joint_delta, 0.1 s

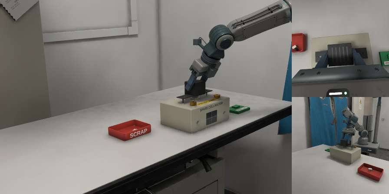R joints 52 41 80 108 -76 52 -113, 631 14 147, 54 -8 -84, -14 -99 0, 60. Torso joints 398. Camera -75 1117 431, 64 -73 -24, -76 -65 -4

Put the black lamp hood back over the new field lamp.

R499500499502498499503494
